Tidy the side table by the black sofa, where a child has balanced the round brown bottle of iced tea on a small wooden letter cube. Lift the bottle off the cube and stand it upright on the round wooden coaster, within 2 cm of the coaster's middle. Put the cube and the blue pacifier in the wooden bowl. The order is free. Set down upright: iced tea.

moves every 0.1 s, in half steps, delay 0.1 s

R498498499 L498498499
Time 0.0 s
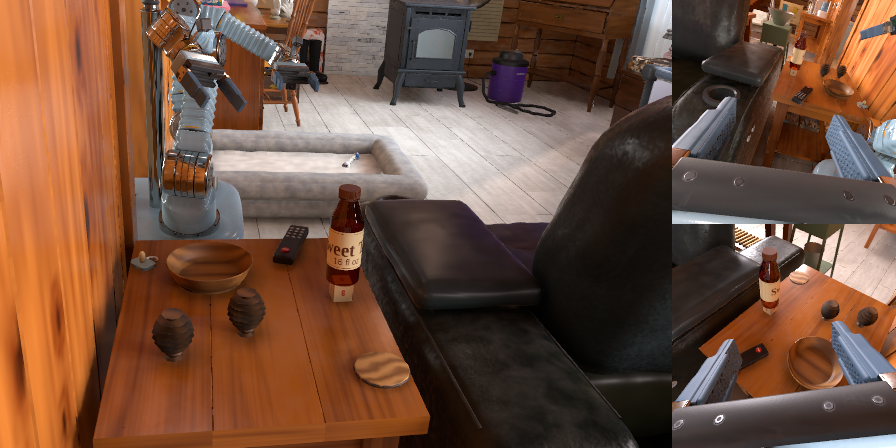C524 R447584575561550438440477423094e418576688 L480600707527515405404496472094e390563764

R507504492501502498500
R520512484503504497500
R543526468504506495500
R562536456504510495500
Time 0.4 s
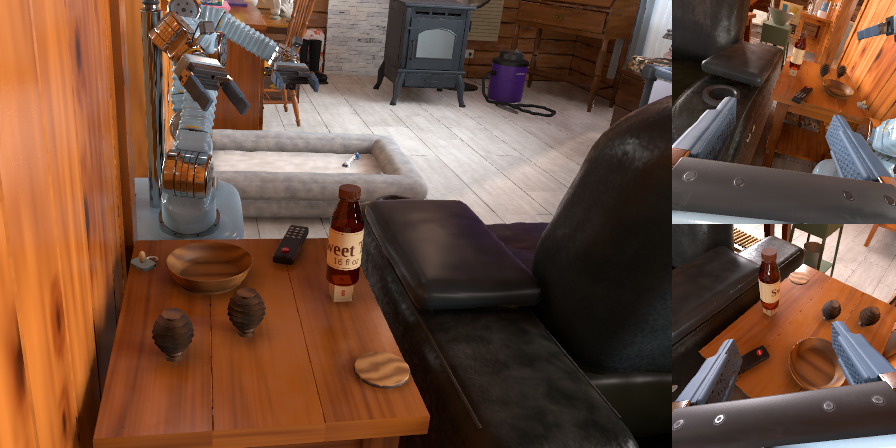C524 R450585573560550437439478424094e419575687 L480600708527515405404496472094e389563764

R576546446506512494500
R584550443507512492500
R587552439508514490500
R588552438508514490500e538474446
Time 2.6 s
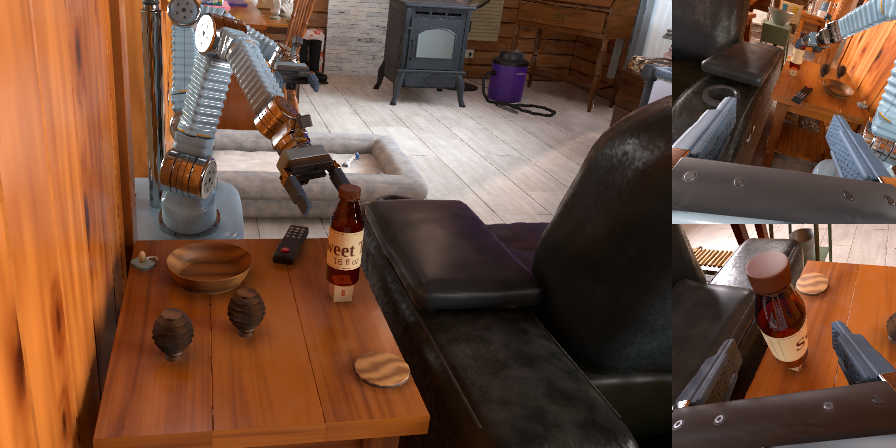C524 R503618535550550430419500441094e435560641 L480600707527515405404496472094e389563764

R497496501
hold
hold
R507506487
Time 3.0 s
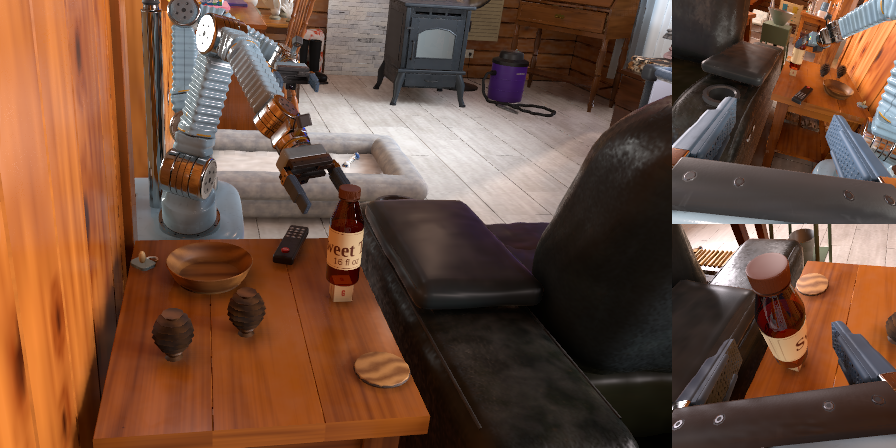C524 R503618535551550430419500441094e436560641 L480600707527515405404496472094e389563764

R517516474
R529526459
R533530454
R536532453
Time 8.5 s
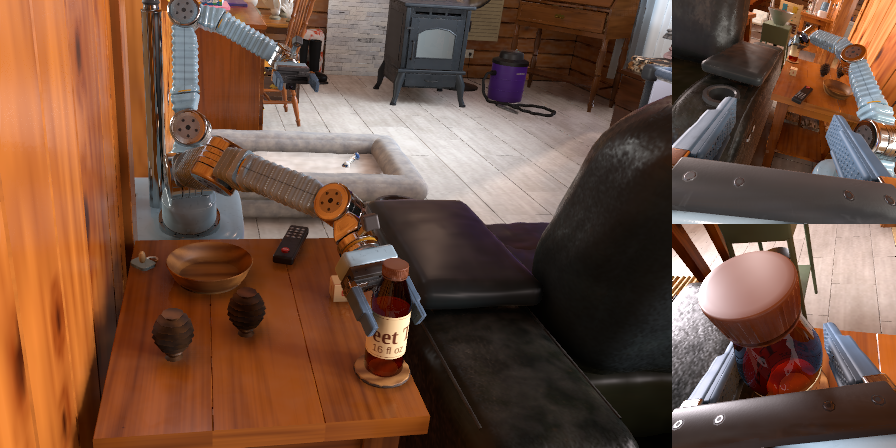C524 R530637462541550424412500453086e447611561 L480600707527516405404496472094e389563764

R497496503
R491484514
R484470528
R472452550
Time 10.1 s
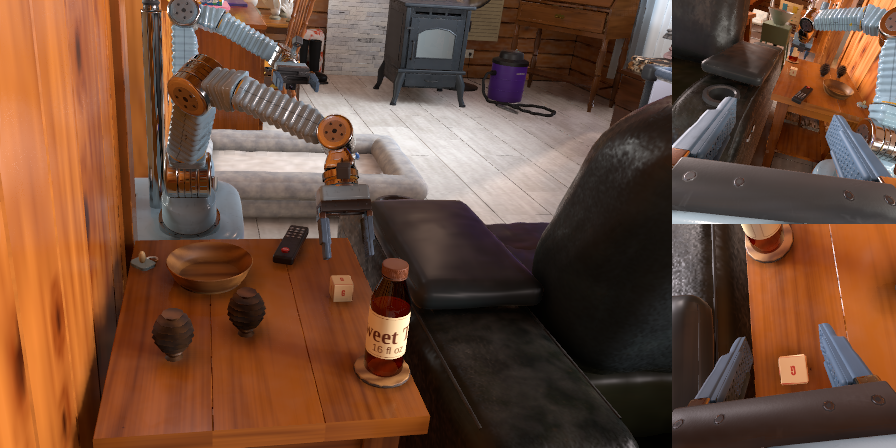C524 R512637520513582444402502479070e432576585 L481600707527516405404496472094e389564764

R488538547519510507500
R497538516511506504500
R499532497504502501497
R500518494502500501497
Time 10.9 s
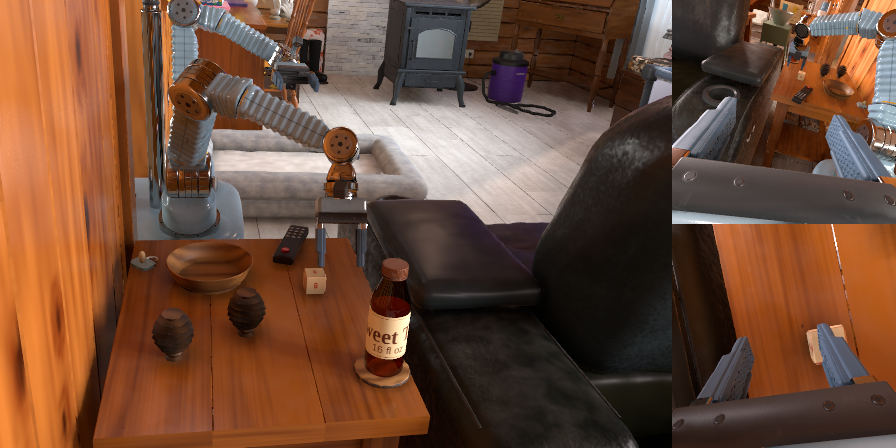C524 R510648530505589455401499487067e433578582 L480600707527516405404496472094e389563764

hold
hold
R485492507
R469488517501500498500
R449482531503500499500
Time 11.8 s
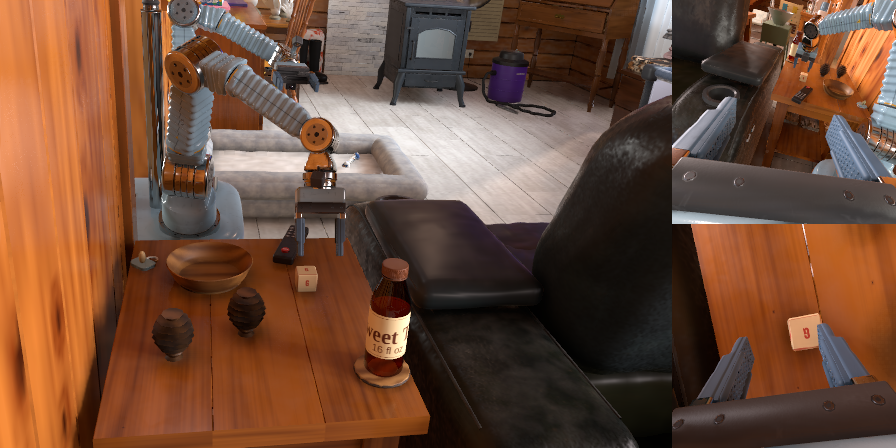C524 R498645536506590456401500487067e428567598 L480600707527516405404496472094e389563764

R478538490
R492548480
R499550478
R500540481
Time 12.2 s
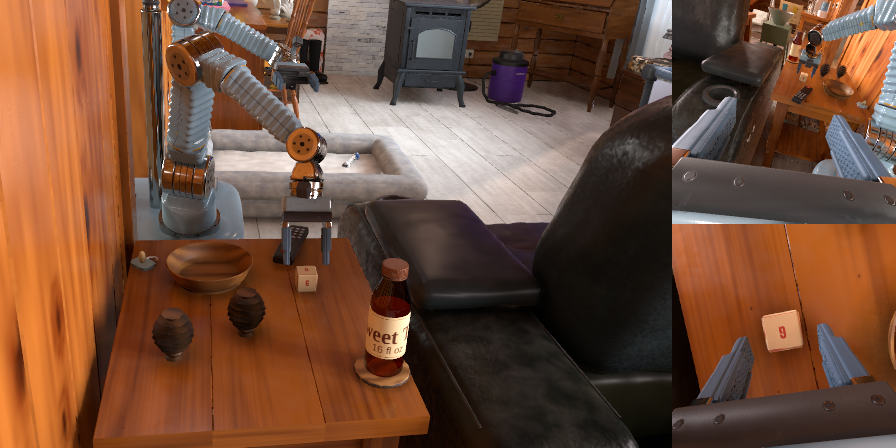C524 R493652535505590457401500487067e428567599 L480600707527516405404496472094e389564764

R501530485
R501514492
hold
hold
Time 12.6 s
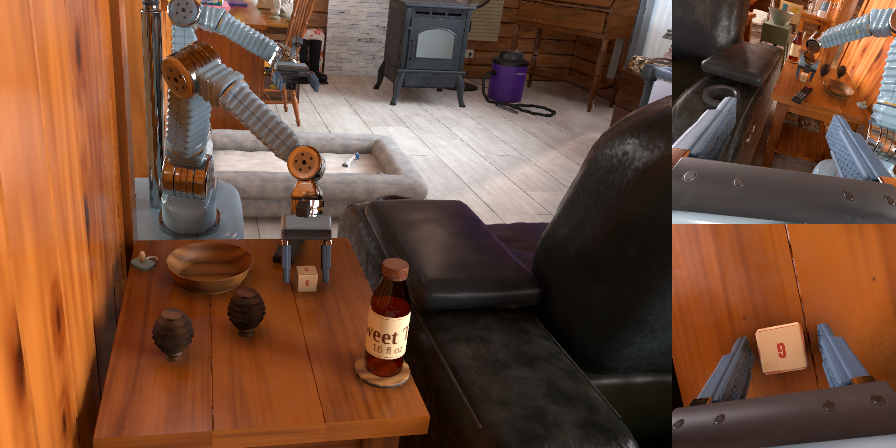C524 R494659532505590458401500487067e428570591 L480600707527516405404496472094e389563764

R497496501500500500466
hold
hold
hold
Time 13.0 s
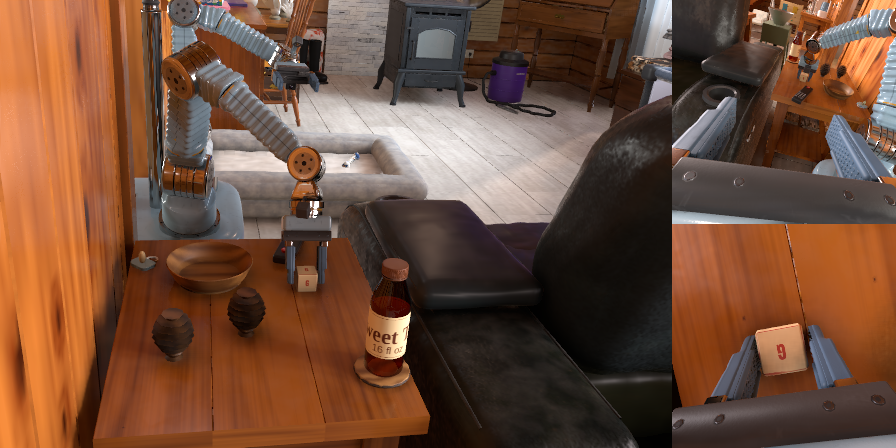C524 R494660532505590458401500487044e428570591 L480600707527516405404496472094e389563764

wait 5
R498498499
hold
hold
R499478502
R497458501
R492432504501504498500
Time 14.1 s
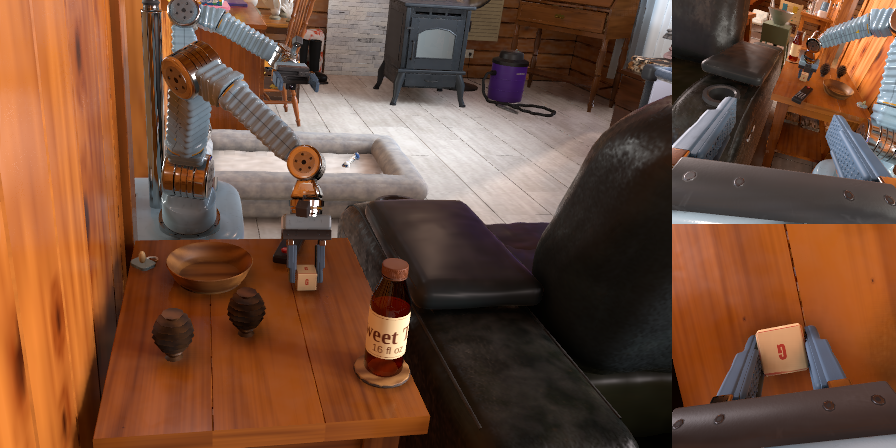C524 R494658532505590458401500487043e428570592 L481600707527516405404496472094e389564764

R483420507500510500500
R466426511500520500500
R451446513500530500500
R439468510500538500500
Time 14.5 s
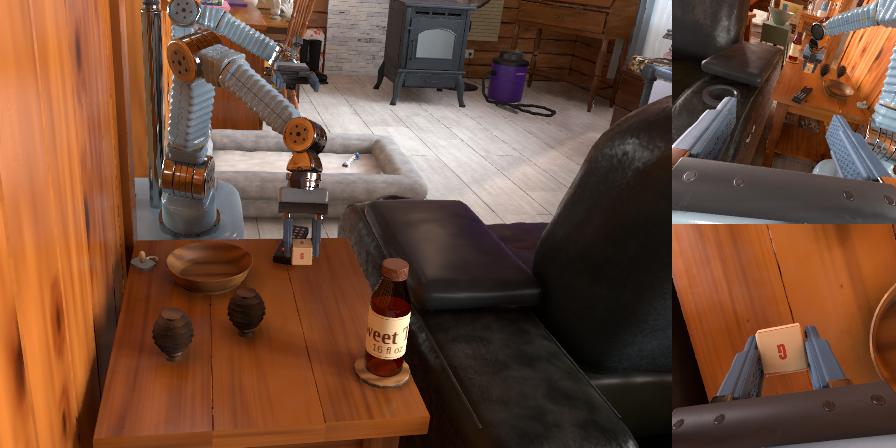C524 R489644533502590457400500496043e428565602 L481600707527516405404496472094e389563764

R437482512500540500500
R435492511502542501500
R433496510500542500500
R432500512499542502500
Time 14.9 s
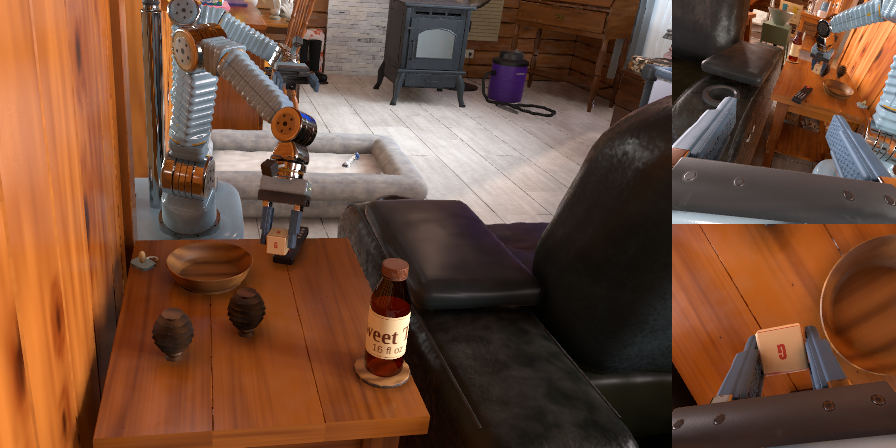C524 R477641535491591459403501523043e429562612 L480600707527516405404496472094e389563764

R434500513499542502500e493494514
R434500513502542501500e489496507
R435500511502540501500
R434500513500540500500
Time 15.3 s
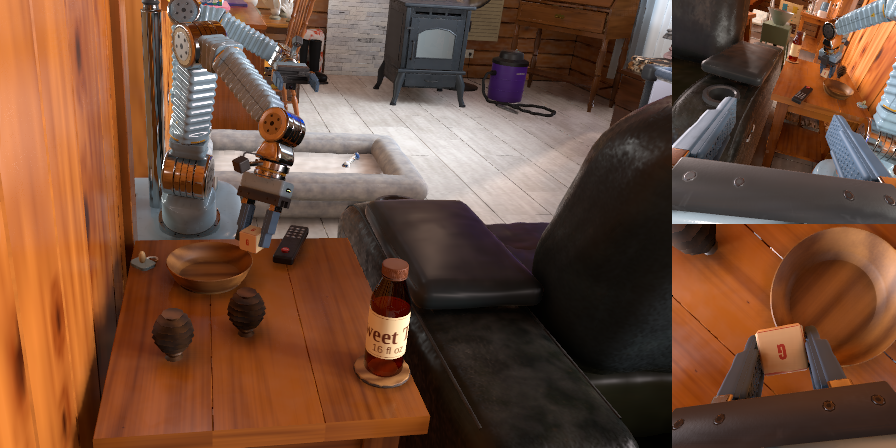C524 R464642537479591463413500549043e428561615 L480600707527516405404496472094e389563764

R438504514500540500500
R445508512500534500500
R454514509501528503500e494500494
R466520507499520502500
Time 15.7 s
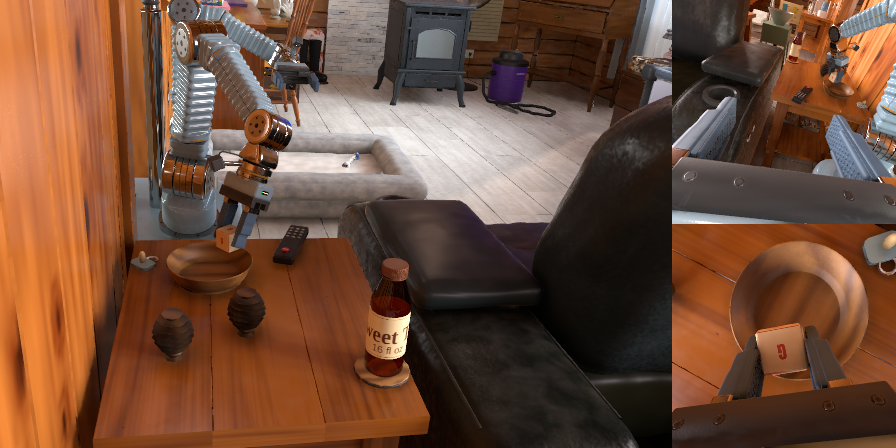C524 R453644540471591469428500569043e428560618 L481600707527516405404496472094e389563764

R477522505500512500500
R487516502
hold
hold
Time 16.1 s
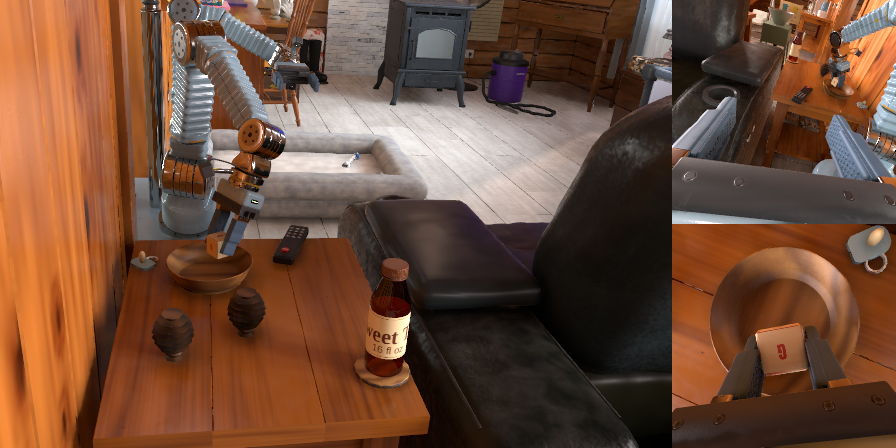C524 R449648540468590472433500575043e427560616 L480600707527516405404496472094e389563764

R499496502
hold
R499504502
R499516502
R499528502
R499534502
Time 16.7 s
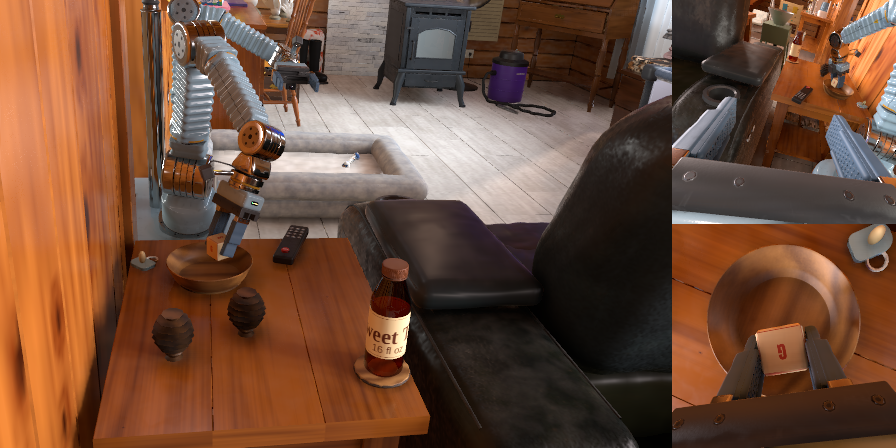C524 R449649540468590472433500575043e427560616 L480600707527516405404496472094e389563764

R501534503
R501530503
R499520502500500500513
hold
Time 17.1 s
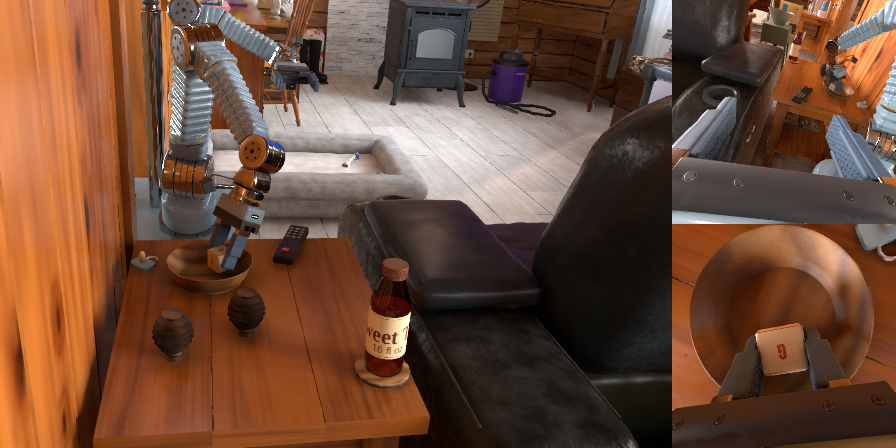C524 R449657541468590472433500575043e427561612 L480600707527516405404496472094e389563764

hold
R500496500
R500488500
R501472503
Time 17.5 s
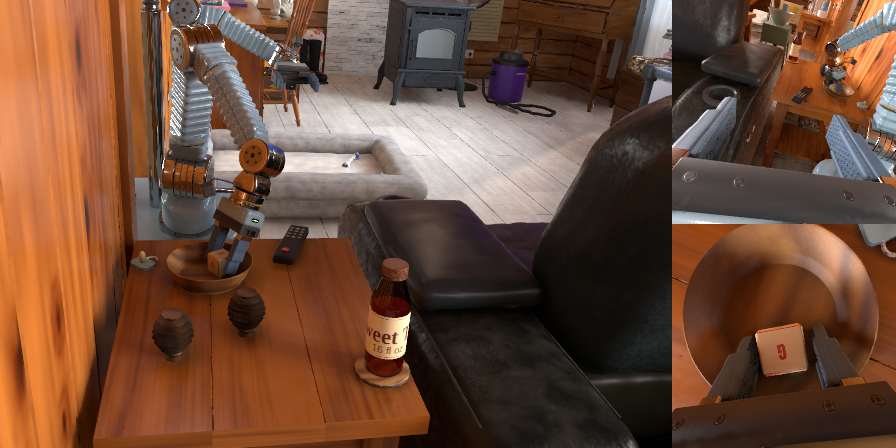C524 R449658541468590472433500574056e427562611 L480600707527516405404496472094e389563764

R501452504500502500500
R499432508500504500500
R487430508499510502500
R471442511496516505500
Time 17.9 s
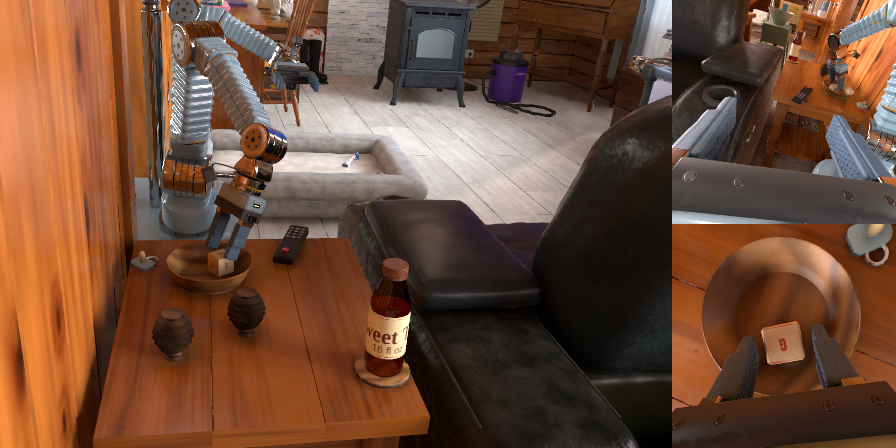C524 R450648542468590472435500576056e427561615 L481600707527516405404496472094e389563764

R449464512495524509489
R436480514496530511500
R427490515495536513500
R423496515495536515500
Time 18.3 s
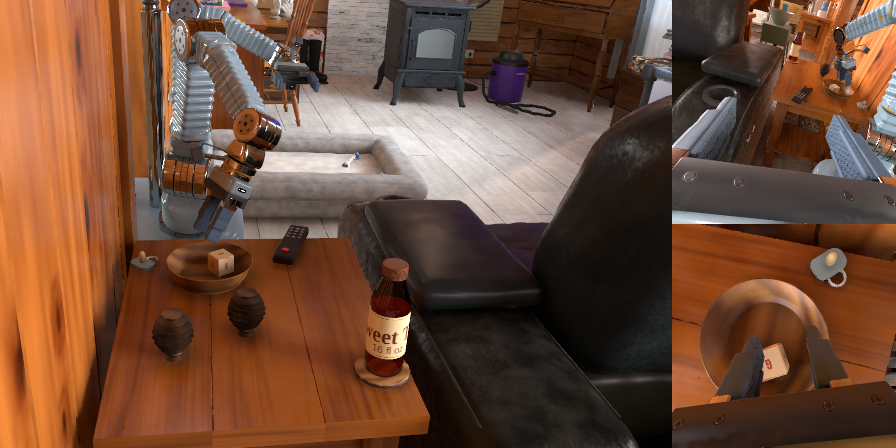C524 R440642544458587476448499586045e427559621 L480600707527516405404496472094e390563764

R423500515493536514500
R421502515493536513500
R426508512494532511500
R432516508497526509500e493502485
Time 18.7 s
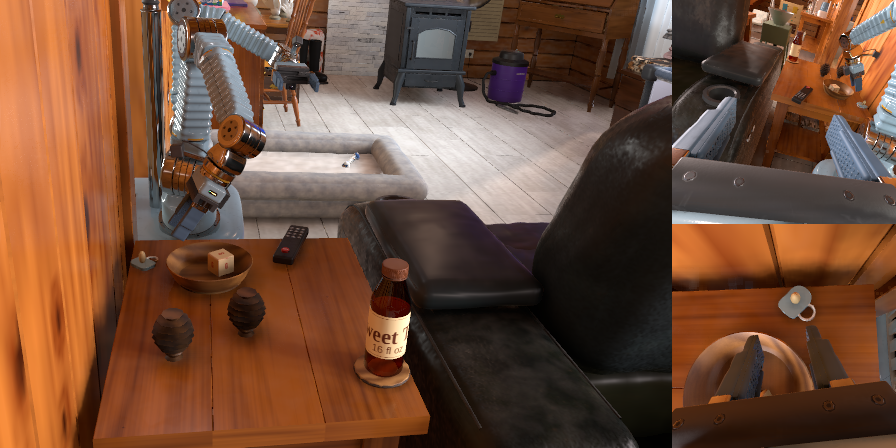C524 R425643547445582484471499596045e427559622 L480600707527516405404496472094e389563764

R446524504497516508500e488502479
R461526501499508504500
R479520499
hold
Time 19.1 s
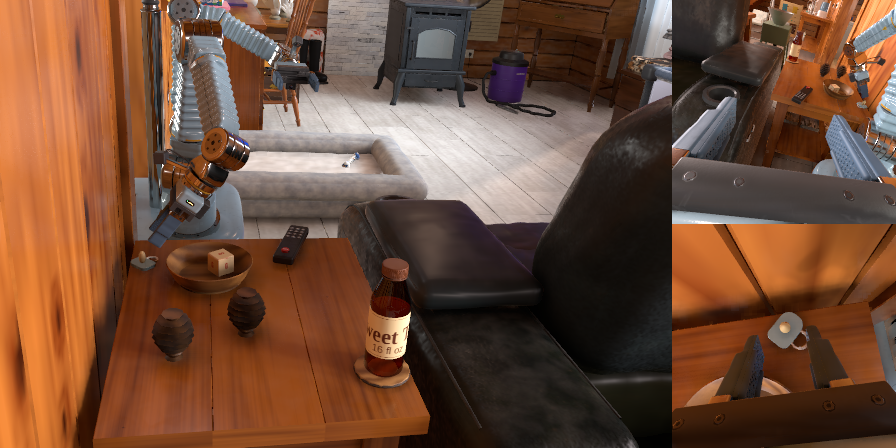C524 R415648547441580488481500598045e426560619 L480600707527516405404496472094e389563764

hold
hold
R492508499
R482520498
R473532497
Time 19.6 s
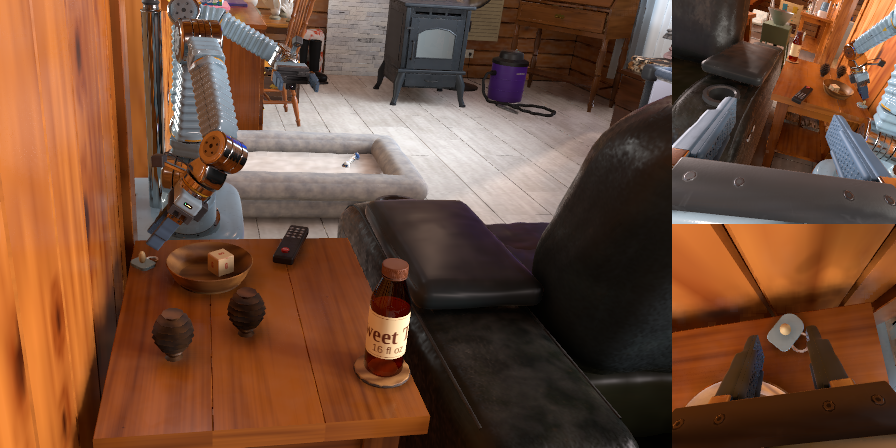C524 R415649547441580488481500598045e426560618 L480600707527516405404496472094e390563764

R473534497
R475530498
R482522498
R489512500
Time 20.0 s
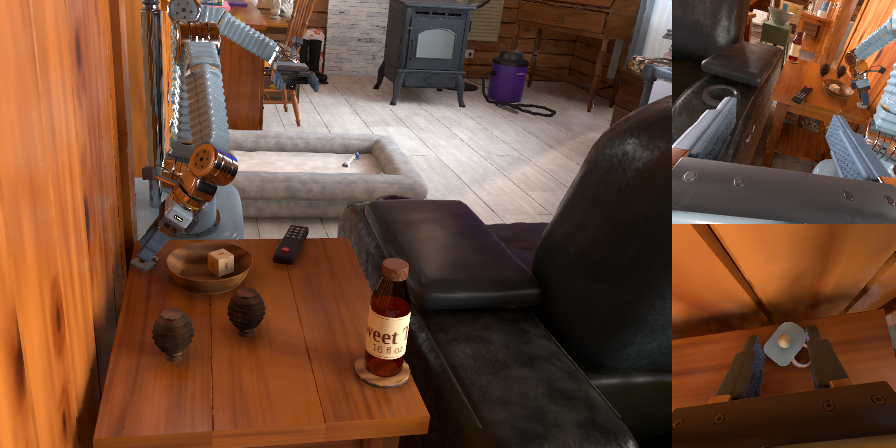C524 R410656546441580489481500598045e426561614 L480600707527516405404496472094e389563764

R496504501
hold
R498496499500500500463
hold
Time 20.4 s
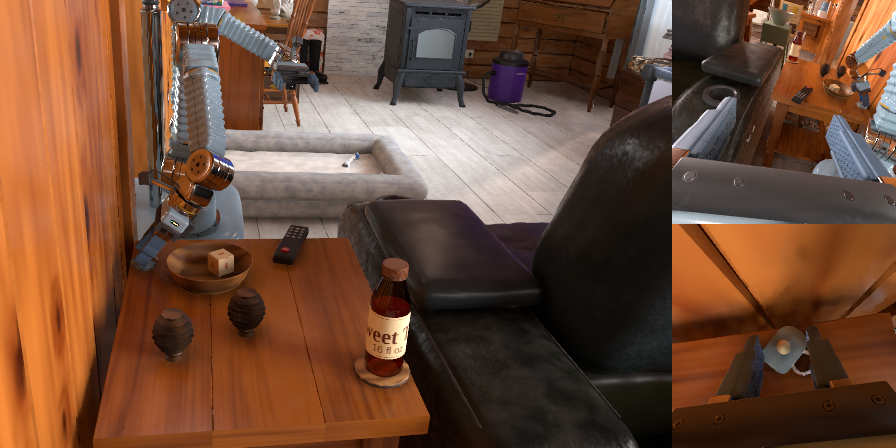C524 R408658546441580488481500598045e425561613 L480600707527516405404496472094e389563764

hold
hold
hold
hold
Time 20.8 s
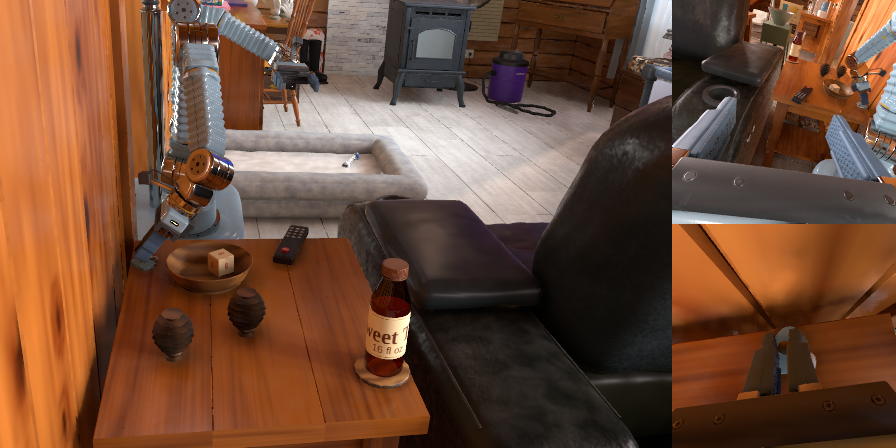C524 R408657546441580489481500598013e425561613 L480600707527516405404496472094e389563764

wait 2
R510484501
R520468503
R526444505
R528430505
R530428498500494500500
